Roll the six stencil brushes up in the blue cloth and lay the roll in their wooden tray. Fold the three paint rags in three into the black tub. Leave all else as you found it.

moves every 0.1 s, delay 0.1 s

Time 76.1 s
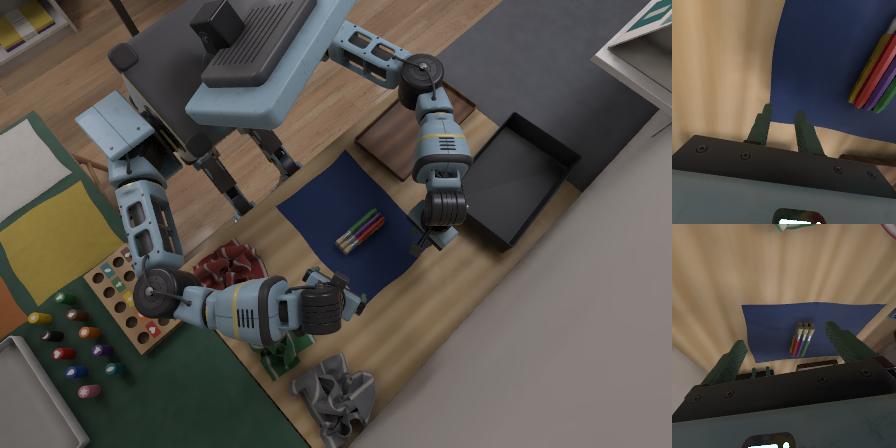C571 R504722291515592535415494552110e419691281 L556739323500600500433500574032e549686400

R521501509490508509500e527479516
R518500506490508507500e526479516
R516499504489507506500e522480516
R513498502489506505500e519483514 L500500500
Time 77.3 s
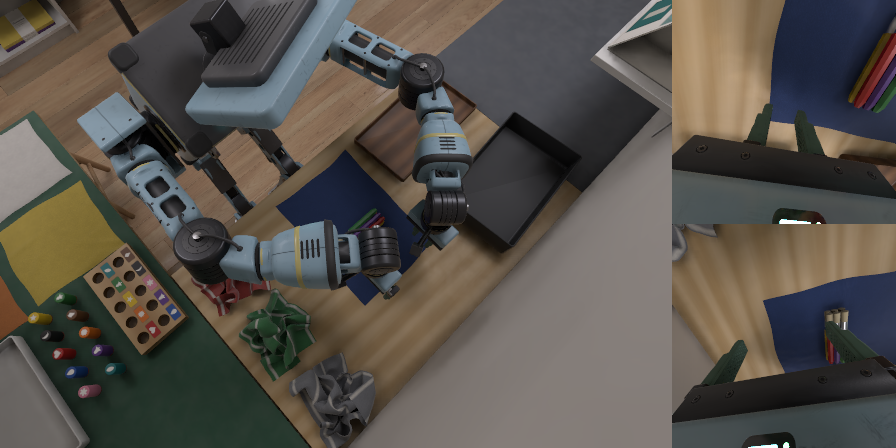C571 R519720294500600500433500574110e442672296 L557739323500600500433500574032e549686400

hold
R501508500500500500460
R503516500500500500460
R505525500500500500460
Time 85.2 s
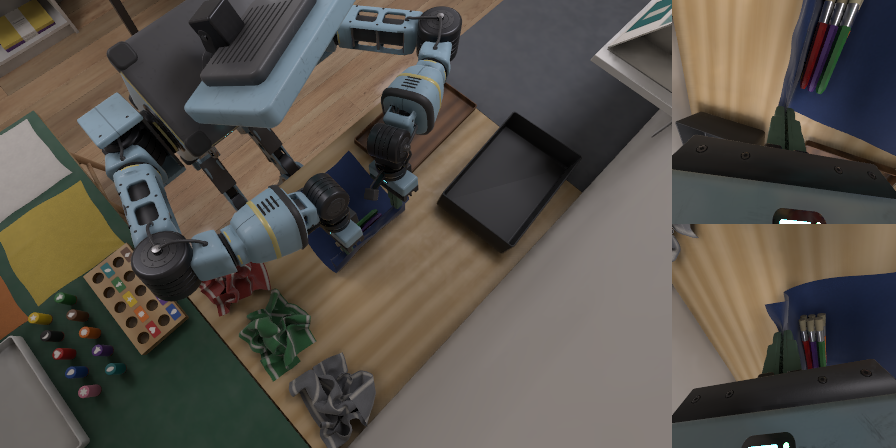C571 R506727312522595477437532570001e428666289 L539727343522595476436532570002e559678425

R488506514496500496500 L488507514496500497500
R489509513496500496500 L489511513496500497500
R490512511496500497500 L490512512496500497500
R491514511497500497500 L490514511497500497500
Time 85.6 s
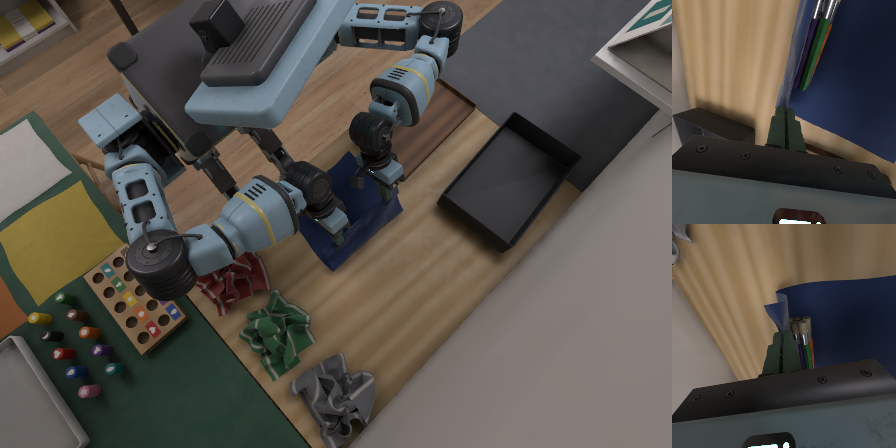C571 R501730318527592471438540568001e427665288 L534730348526592471438539568002e561678430

R492516510497500496500 L492516509497500496500
R493517508496499496500 L493517507497500496500
R495519505497499497500 L495519505497500497500
R498520503498500498500 L498520503498500498500e501510499
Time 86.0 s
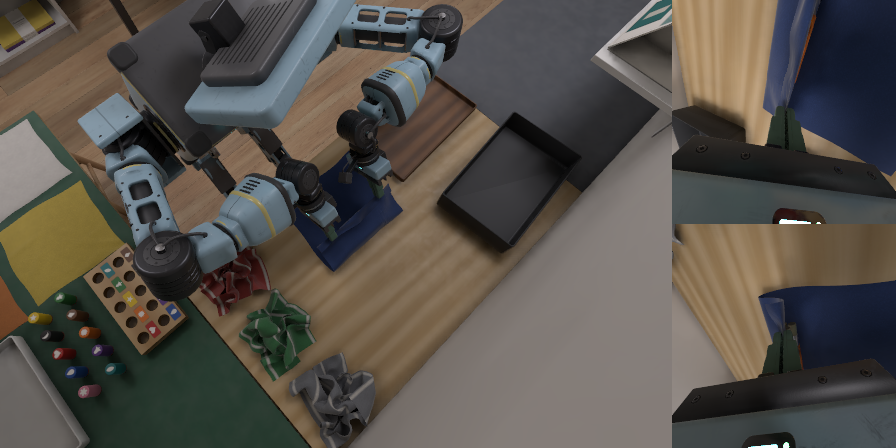C571 R497737322532588465441548565001e429668289 L530737353532588465441547565002e561682430

R500516501e506505502 L500516500e501506499
R501511499e504501502 L501510499
R501504499e502502501 L500505499
L500503500
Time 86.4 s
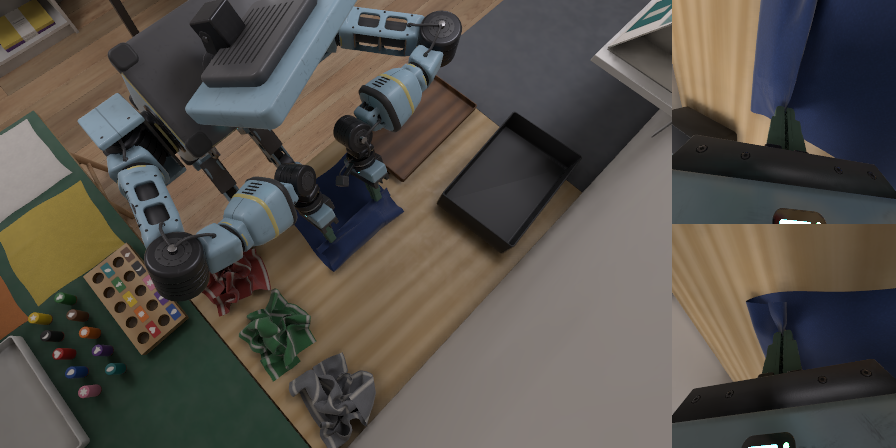C571 R497744323534587463442550564001e431670289 L529744353534587464442550564002e561685430

L500500500499500500500
R500500500
hold
hold
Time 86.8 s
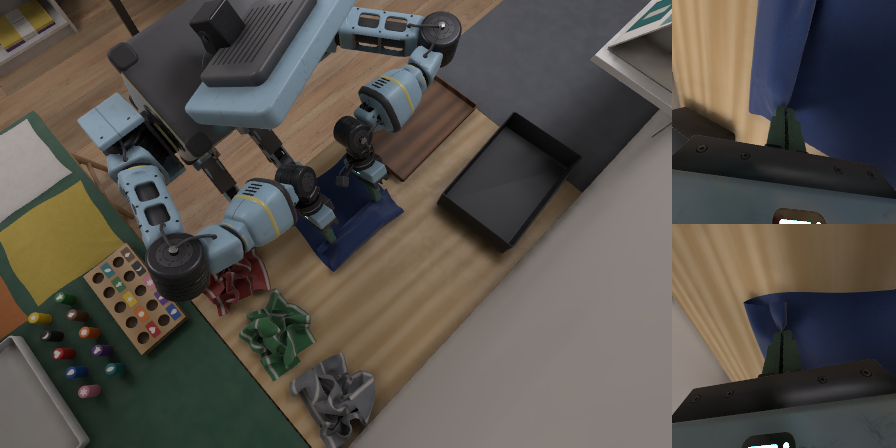C571 R497745323534587463441550564001e431671289 L529745353534587463441550564002e561686430

R500503500 L501503500
R500506500 L501506500
R500505500 L500505500
hold
hold
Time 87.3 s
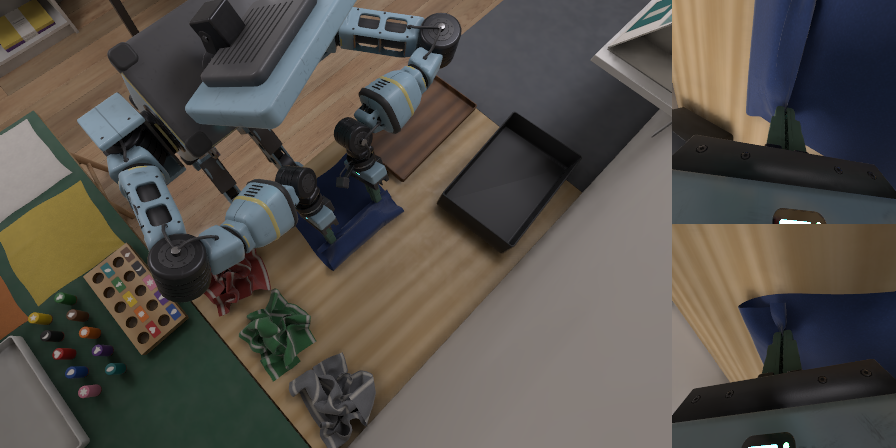C571 R497746323534587463442550564001e431672289 L530746353534587463441550564002e562687430

hold
R500500500500500500513 L500500500500500500513
hold
hold
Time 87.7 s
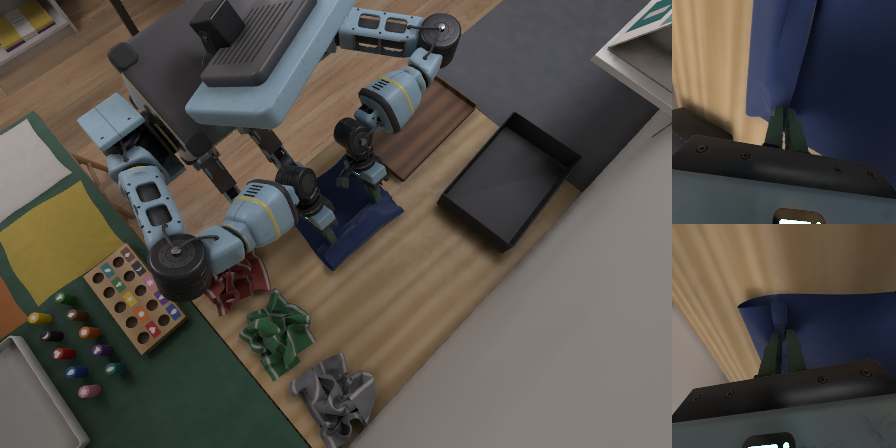C571 R497746323534587463441550564014e431672289 L529747353534587463441550564012e562687430

hold
hold
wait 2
R498498503 L497498503
R495496506 L495496506
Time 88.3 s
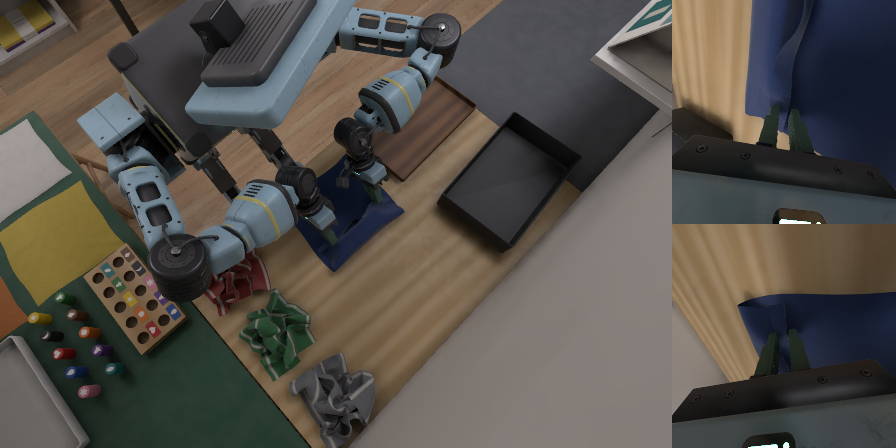C571 R496746323534587463442550564014e431672289 L529746353534587463441550564015e562687430

R492493508 L493493508
R491490508 L491490509501500500500
R491487506501500502500 L492487508502500501500
R492485504503500503500 L494485506503500503500
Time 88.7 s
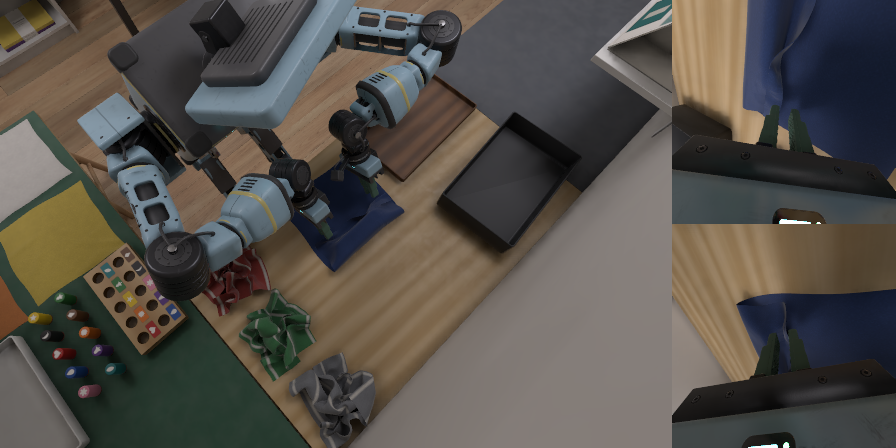C571 R493743326534587463441550564014e431670289 L526744356534587463441550564015e562685430

R492485502504500503500 L495485505504500504500
R492485499503500503500 L496486504504500503500
R494489498502500503500 L498488502
R497492498 L499492500501500501500
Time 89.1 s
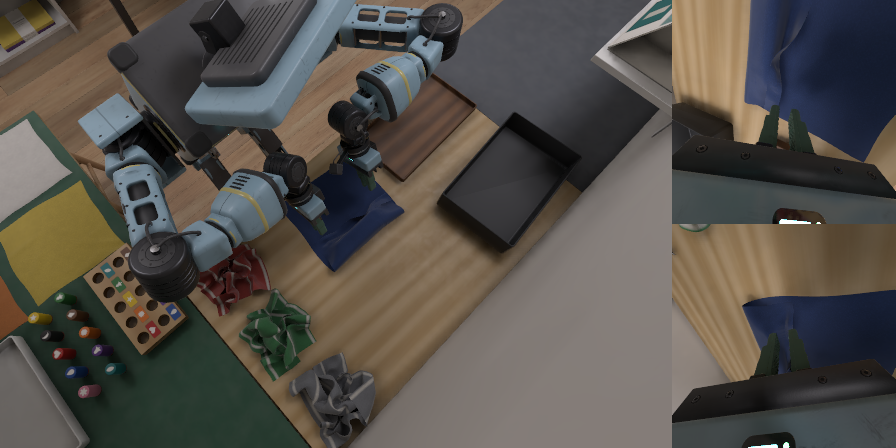C571 R489736327530590468439544566014e427667288 L524736359529590468439543567015e561681431

L500496500501500501500
L500499500
R500500500
hold
R499500501501500501517 L499500501500500500517
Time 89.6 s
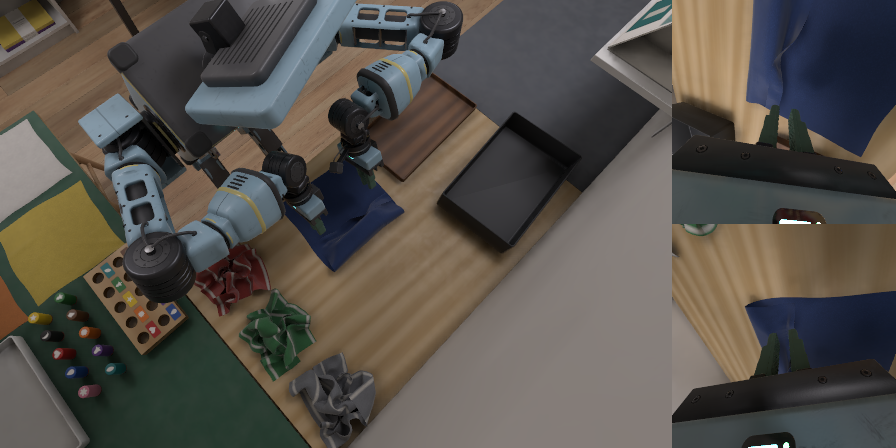C571 R489735326529590468439543567014e426666288 L524735359528591469439542567015e561680431

R496502506503500503500e500499500 L496502506502500502500e501497500
R492505512505500504500e502500501 L491505511505500505500e500498502
R487507519507500507500e504502501 L486507518508500507500e501501502
R484509525510500509500e506507501 L482508522510500509500e502503502
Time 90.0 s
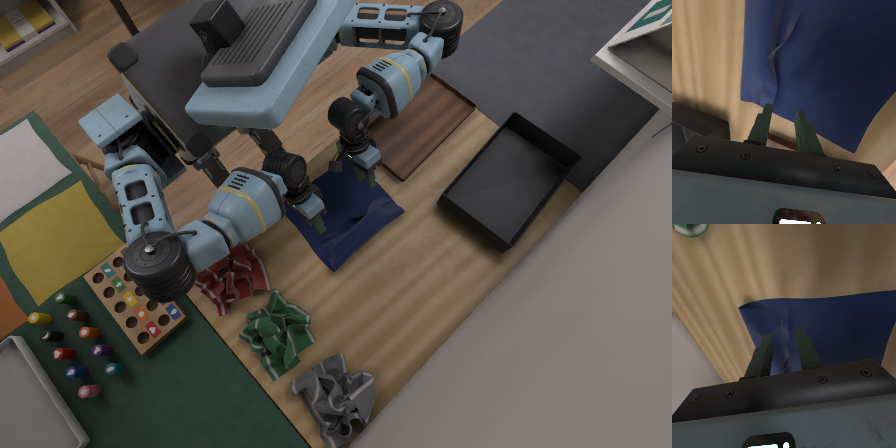C571 R487736329525593472437538568031e426666288 L522736361525593472437538568032e561679432

R483509527511500510500e506508500 L481509524511500510500e502504501
R482509526511500510500 L481509524511501510500e501505502
R482509526510500510500 L481509524510500509500e501505502
R483509525510500509500 L482508523510500509500
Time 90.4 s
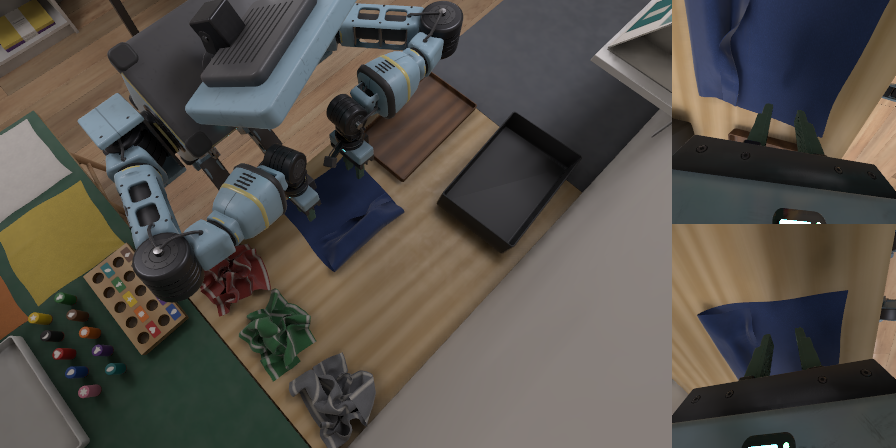C571 R480739340512598487434517573031e428669288 L513740371512599487434517573032e562681432

R487506520508500507500 L486506518508500508500
R490504514506500505500 L490504513506500505500
R495502507503500503500 L495501506503500502500
R499501502 L498501501
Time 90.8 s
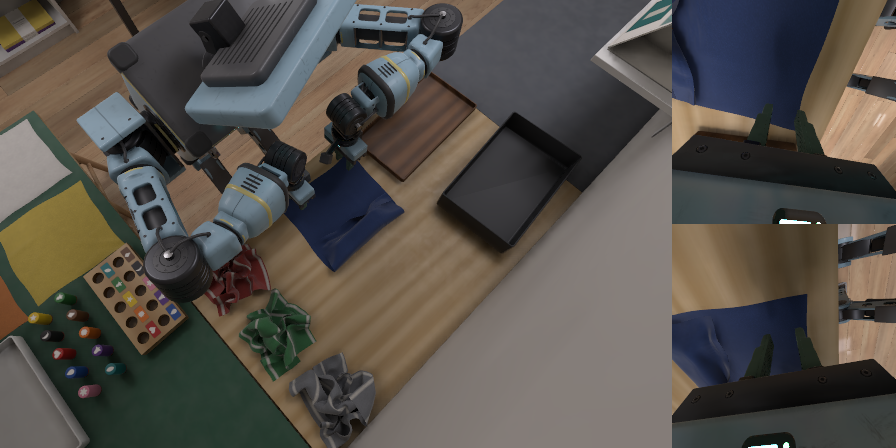C571 R474742349501600499433501574031e431673288 L507742379501600499433501574032e562684433

hold
R500500500 L500500500
L500500500
R499503500 L501503501
R499506501 L501506501
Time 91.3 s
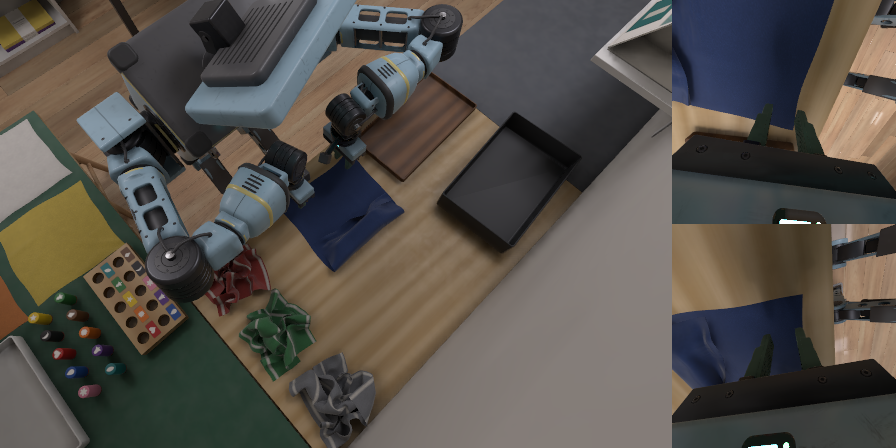C571 R474743350500600500433500574031e431673288 L507743380500600500433500574032e562684433

R498509502 L501509501
R498511502 L501511500
R499512502 L501512500
R500512501 L501512500
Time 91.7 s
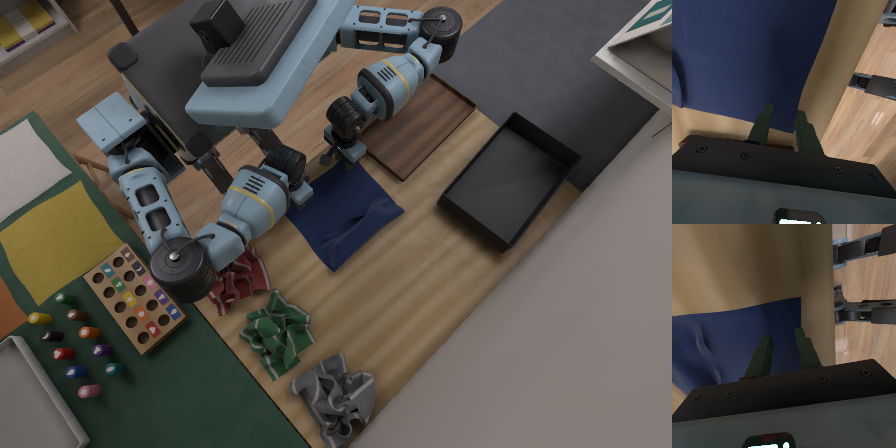C571 R473746351500600500433500574031e432675288 L507746380500600500433500574032e562686433

R500510500 L500509500
R500506500 L500506500
R500503500
L500501500
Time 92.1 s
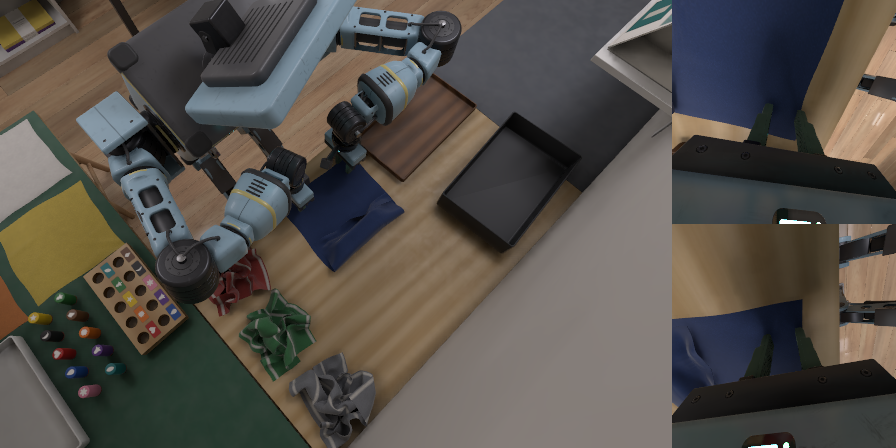C571 R473750351500600500433500574031e433678288 L507751380500600500433500574032e562689433

hold
hold
R500501500 L500502500
R500502500 L500503500
L500504500
R500503500
hold
hold
R500502500 L500503500
hold
L500502500
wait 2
R500502500500500500497 L500502500500500501497
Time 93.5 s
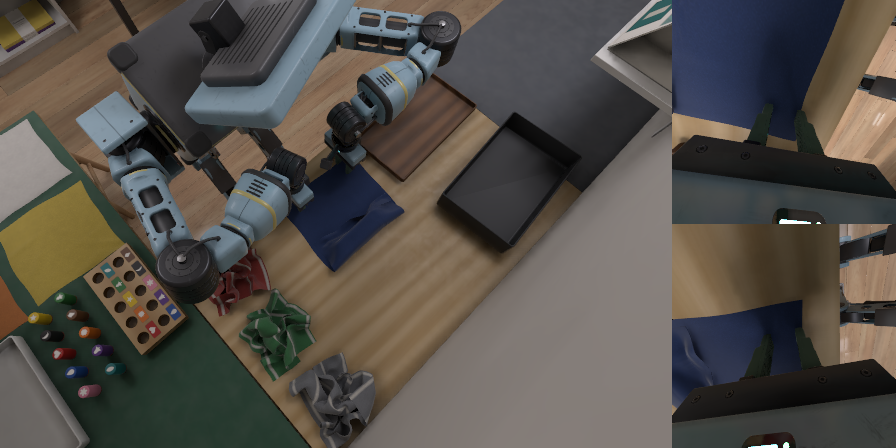C571 R473751351500600500433500574031e433678288 L507751380501600500433501574032e562689433

hold
R500502500500500500497 L500502500500500500497
hold
R500502500500500499497 L500502501501500500497
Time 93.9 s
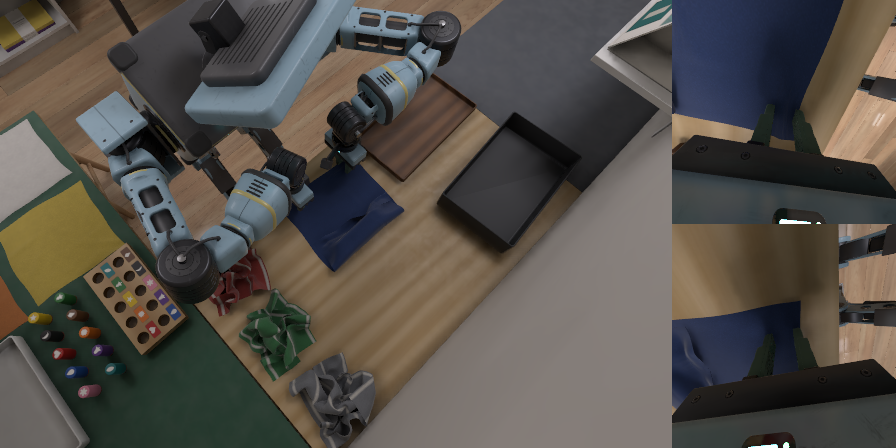C571 R473751351499600500433500574026e433678288 L507751380500600500433501574026e562689433

hold
R500502499500500500497 L500502500500500501497
hold
R501502499500500500497 L500502500500500500497
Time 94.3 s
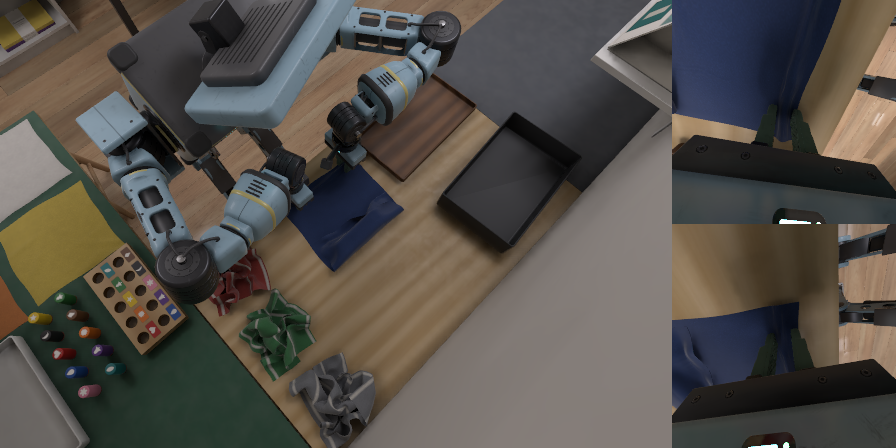C571 R473751351500600500433500574020e433678288 L507751380500600500433500574021e562689433

hold
R500502500500500500497 L500502501501500500497
hold
R500502500500500500497 L500502500500500500497
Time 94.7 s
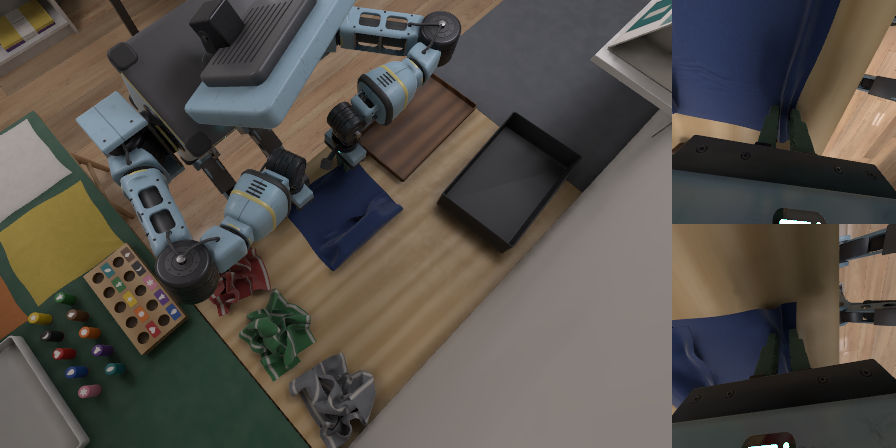C571 R473751351500600500433500574015e433678288 L507751380500600500432500574016e562689433

hold
R500502500500500500497 L500502501500500501497
hold
R500502500500500500497 L500502500500500500497
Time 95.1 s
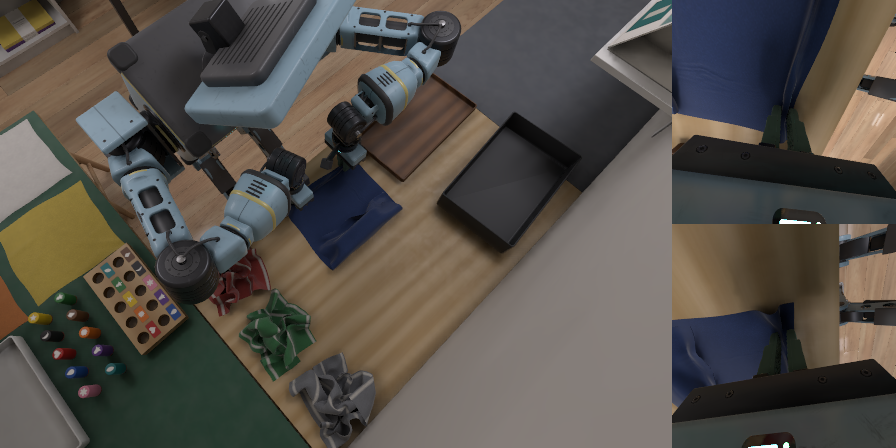C571 R473751351500600500433500574010e433678288 L507751380500600500432500574010e562689434

hold
R499502499500500500497
hold
hold
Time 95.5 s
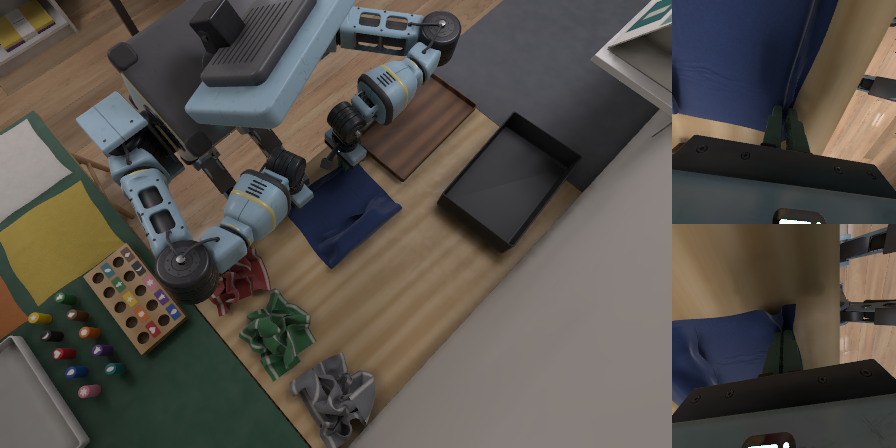C571 R473751351500600500433500574001e433678288 L507751380500600500432500574008e562689434

R500502500
hold
R500502500499500501507
hold
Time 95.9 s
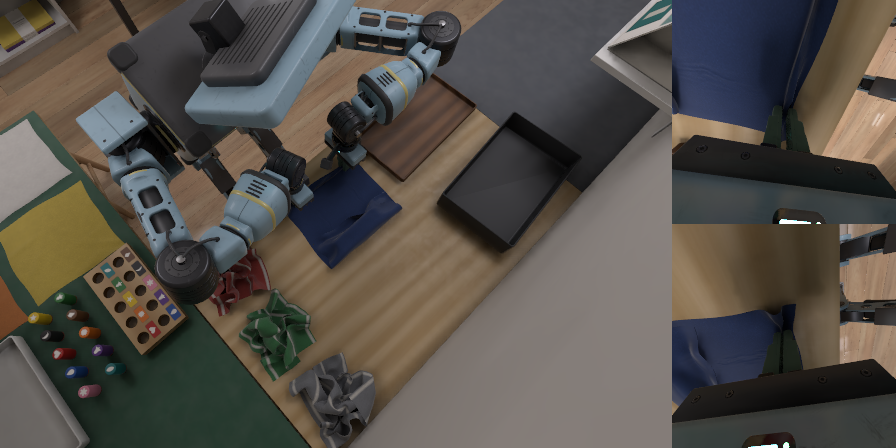C571 R473751351500600500433500574001e433678288 L507751380500600500432500574008e562689434

R500502500500500500500
hold
hold
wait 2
R499502500500500500490
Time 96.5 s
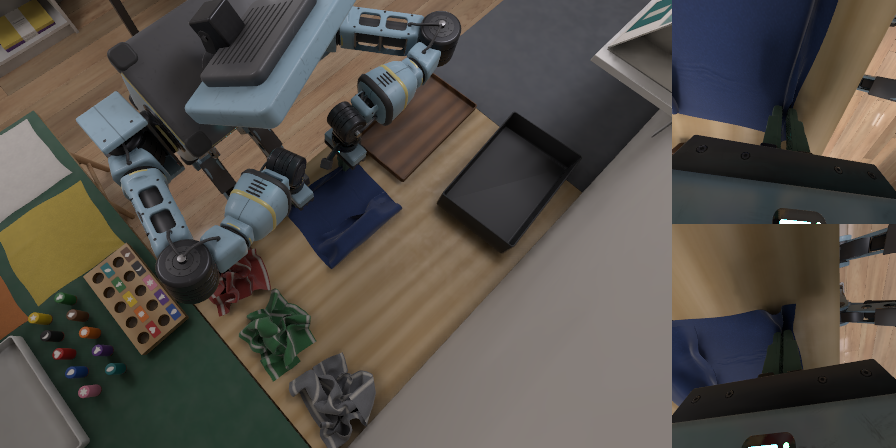C571 R473751351500600500433500574002e433678288 L507751380500600500432500574008e562689434

hold
hold
hold
hold
R500495499e499494501 L501496500e500501501
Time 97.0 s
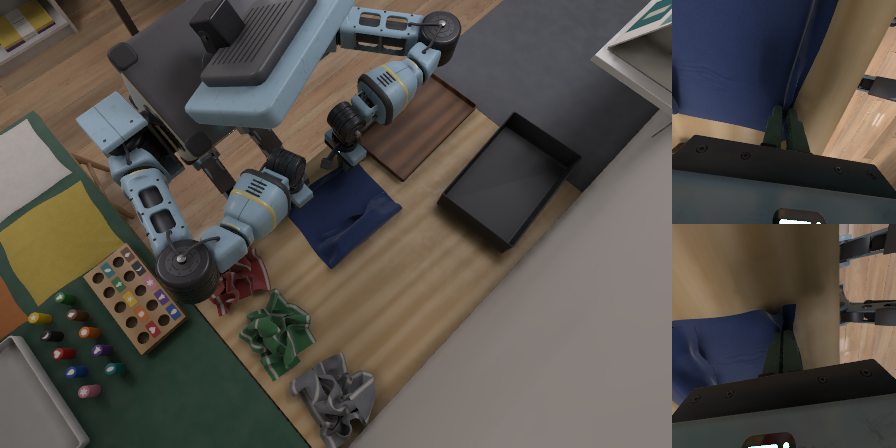C571 R473751351500600500433500574001e433678288 L507751380500600500432500574008e562689434

R501488498e497490499 L502489499e499490500
R503479497e495486500 L502481497
R504474495 L503475495
R505473494500500501500 L505474495501500501500
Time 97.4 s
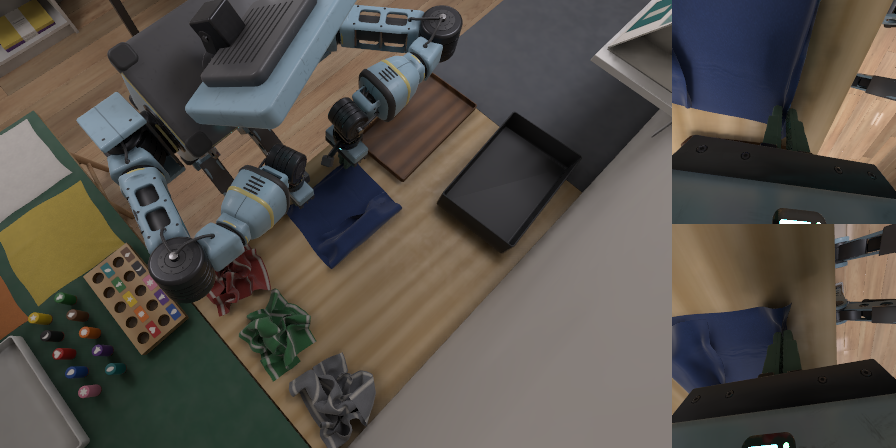C571 R473746350500600500433500574001e432674288 L508746379500600500432500574008e562685434

R506473493501500502500 L506475494502500501500
R507474492 L507475492502500501500
R507475490501500501500 L508475491
R509476489502500502500 L509477490501500501500
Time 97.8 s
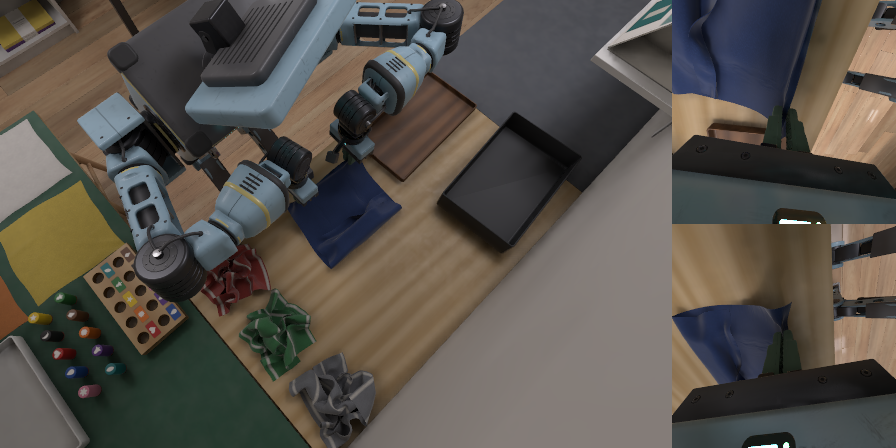C571 R476732347499600501433498574001e429669288 L511733376498600502432498574008e562680434

R511477488502500502500 L510479489502500502500
R512479486501500502500 L512480487502500502500
R513480485501500502500 L513481486502500501500e497490494
R514483484502500502500 L514483485502500501500e497491493
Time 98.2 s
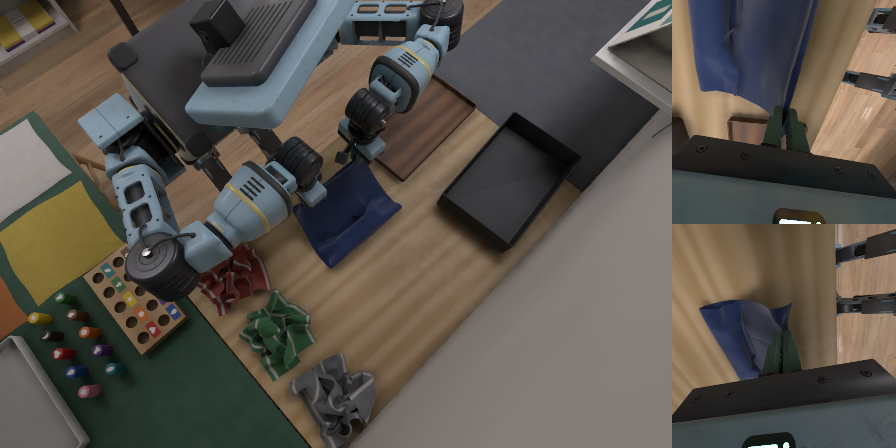C571 R481723342496600504433495574001e427666288 L515724372496600504433494574008e561676433

R515485483502500502500 L515485484502500502500e497494492
R515487482502500502500 L516487483502500502500e497497490
R516488482502500502500 L516489482502500502500e496495488
R517490481502500503500 L517491481502500502500e496497487
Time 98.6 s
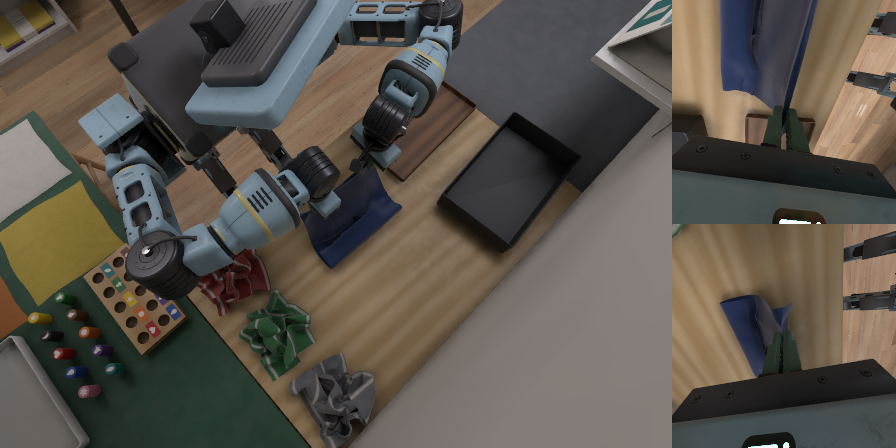C571 R487716335494600508433490573001e427666288 L521717365493599507433490573008e559673429

R518493480502500503500 L517492481503500502500
R518496480502500503500 L518495481503500502500
R518498480502500502500 L518498481502500502500
R518501480502500502500 L517501481502500502500
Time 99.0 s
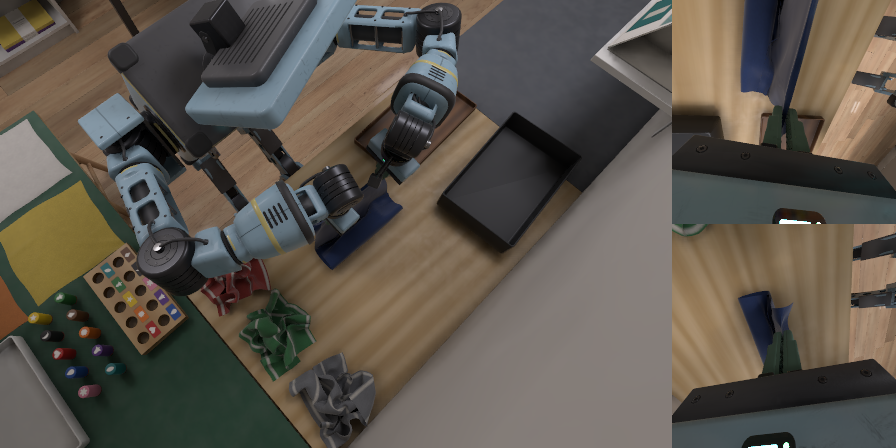C571 R496712325489599512433484573001e431667290 L530714355489599512433484573008e558673422

R518503480502500503500 L517503481503500502500
R518505480503500503500 L517505480503500502500
R518506480503500503500 L517506481503500502500
R517509481502500502500 L517508482502500502500e492502481
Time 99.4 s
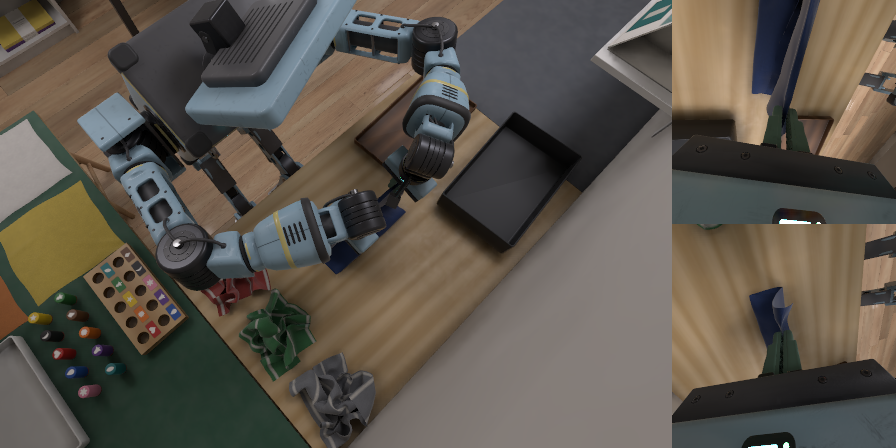C571 R504713316485598516434478572001e437670293 L537715347485598516434478572008e555675414

R516511482502500502500 L516511482502500502500
R515515483502500502500 L515513483502500501500
R514518484502500502500 L514517484502500501500
R513519485502500502500 L513519486502500502500
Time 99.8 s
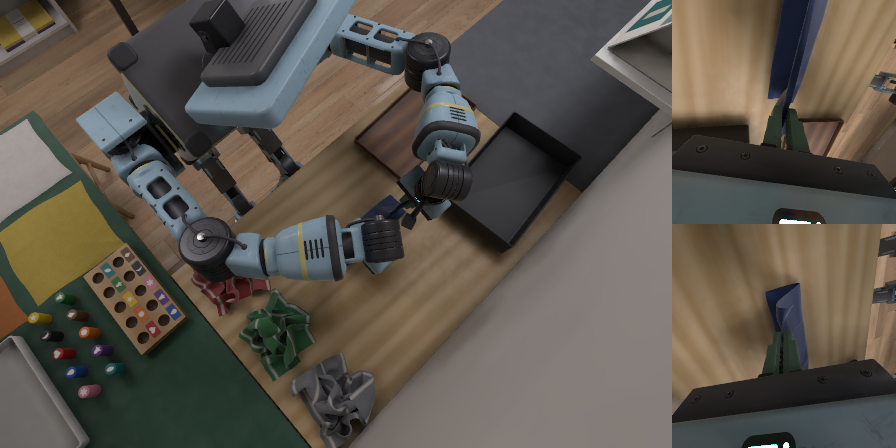C571 R511718308482596520435473571001e444674298 L544720339482596520435473571008e551677406

R512521487501500502500 L512520487
R511524489501500502500 L510521489501500501500
R509525490501500502500 L508523491502500501500
R507526492502500502500 L507525492502500501500
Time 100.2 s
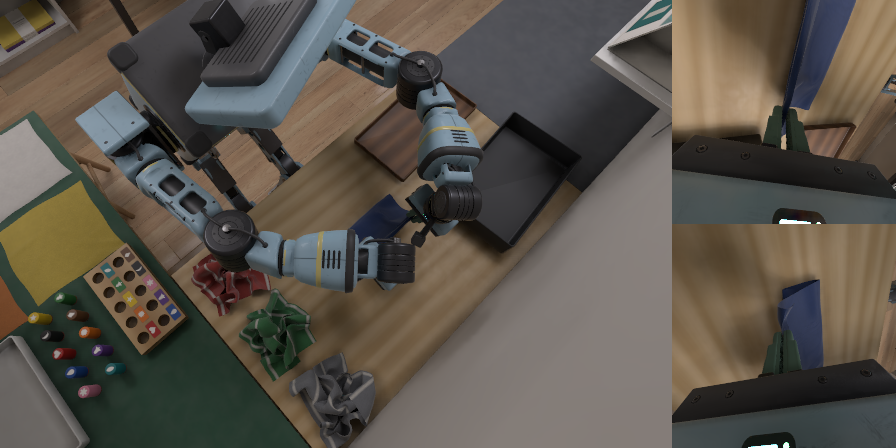C571 R517728302479595522436470570001e452681304 L549729334479595522436470570008e547682398

R505527494502500501500 L505525494502500501500
R503528497502500501500 L503526497502500501500
R501527499501500502500 L501525498501500501500
R500522500 L500520500e499508498
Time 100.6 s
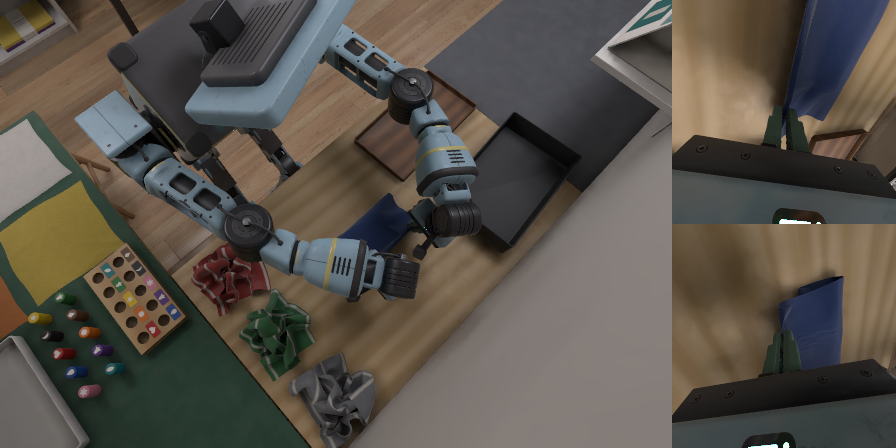C571 R519740300477594525436466569001e458688310 L551740332477594525436466569008e543689392

R500515501500500500500 L500514501e501502500
R499507501 L499506500500500500500e500500500
Le500502500
L500499500
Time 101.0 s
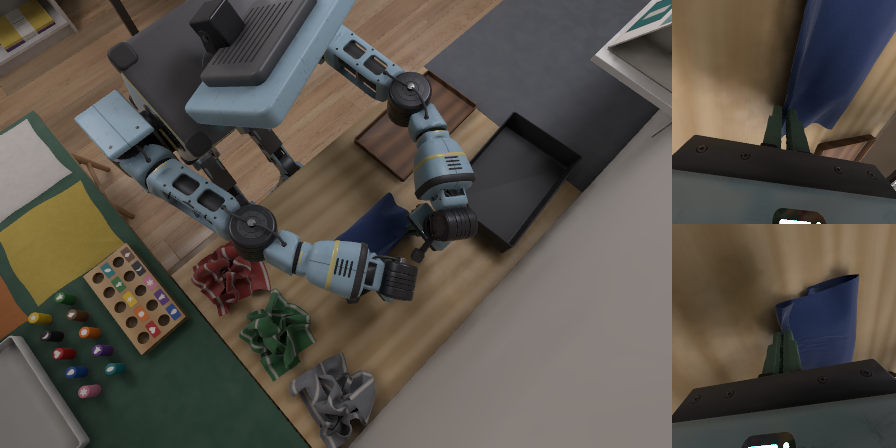C571 R519745300477594525437466569001e459692311 L551745331477594525436466569008e542691392

hold
hold
hold
R498502502 L498502502
R497503504 L496504504
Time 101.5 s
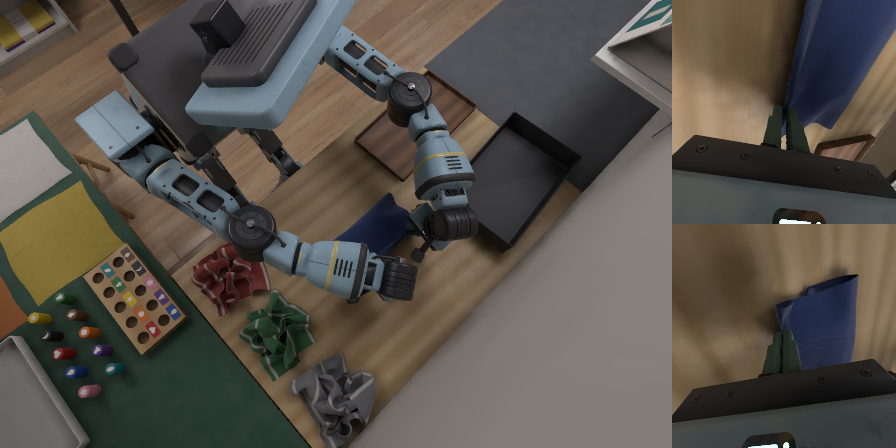C571 R519745300477594525437466569001e458692311 L551745332477594525437466569008e543691392

R496504504 L496505505
R496503504 L497504504
R497502503 L498502502
hold
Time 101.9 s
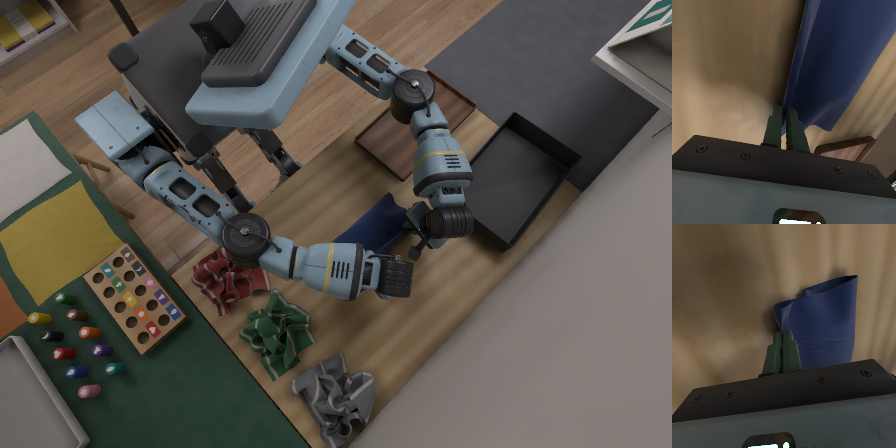C571 R517747302477594525437466569001e455692307 L549747333477594525436466569008e545692394

hold
hold
hold
R500500500500500500513 L500500500500500500510
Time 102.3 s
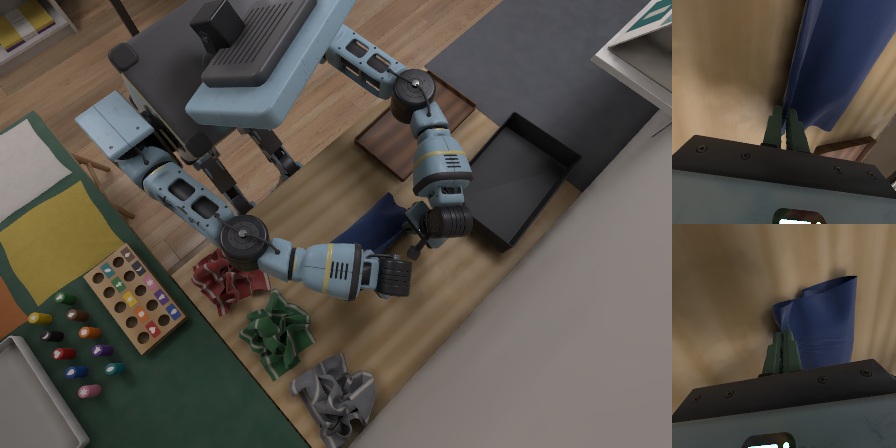C571 R517747302477594525437466569001e455693306 L549747334477594525436466569008e545692395

hold
hold
hold
hold
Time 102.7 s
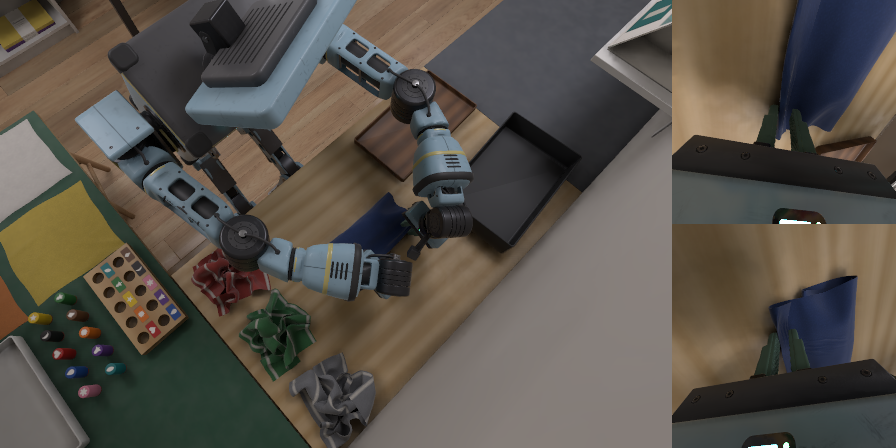C571 R517747302477594525437466569014e455693306 L549747334477594525436466569018e545692395

hold
R502495497499500499500 L502495497499500499500
R505489495498500498500 L505489495498500498500
R505482495496500496500 L505482494496500497500
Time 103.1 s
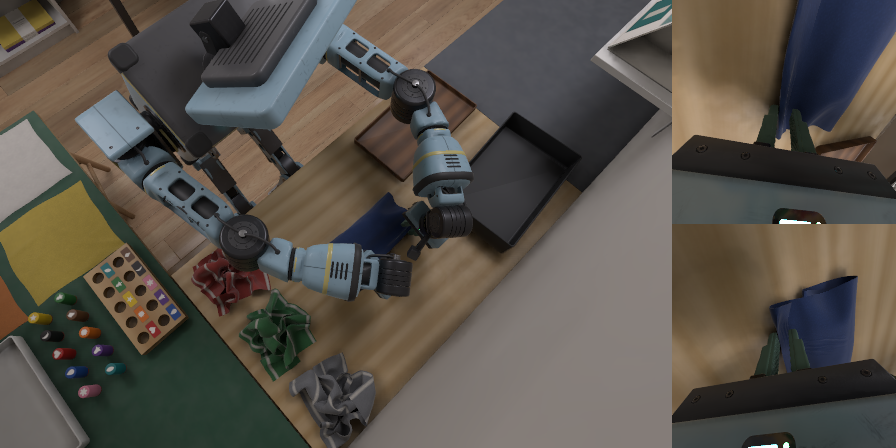C571 R517746302477594525437466570014e455692306 L550746333477594525436466569018e545692394

R502478495494500495500 L503478495494500495500
R497476494494500494500e483478482 L500477497494500494500
R492478495494500494500 L496478498494500495500
R491483497496500496500 L495484499495500496500
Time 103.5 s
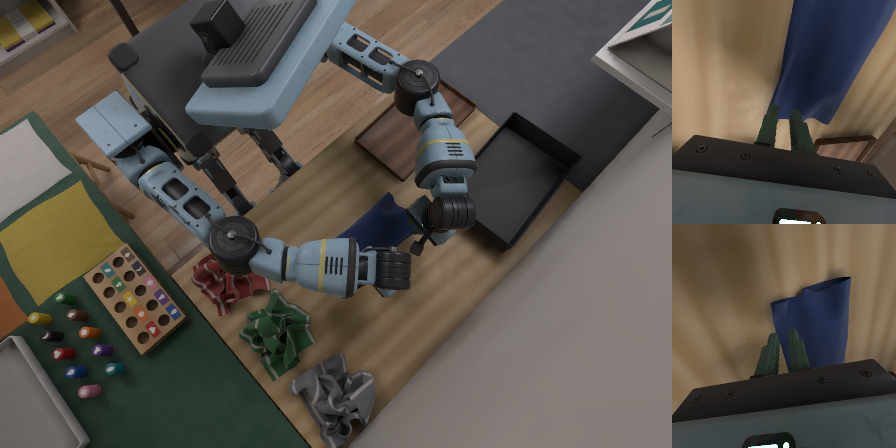C571 R518739300483597519435475571014e451685302 L551739331483597519435475571018e547686397

R493490498497500498500 L495490500
R496495499 L498496501499500499500
R498499500500500499500
hold
